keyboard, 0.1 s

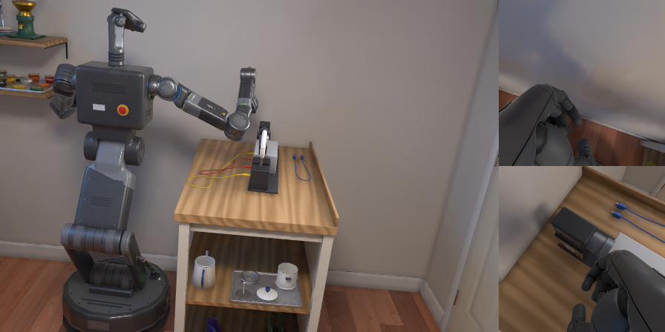R 19 576 2302, -52 78 35, 85 49 17, 9, tips 17 30 107, 18 64 108, 6 43 74, -10 40 66, -22 39 59. L -593 650 2467, 53 84 -5, 58 -41 -71, 10, tips 17 -29 106, 17 -65 108, 6 -43 74, -10 -40 66, -22 -39 60. Base. Camera 812, 3 35 94, 100 -9 0

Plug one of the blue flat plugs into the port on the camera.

R> d24 f9 w1 e1 x1
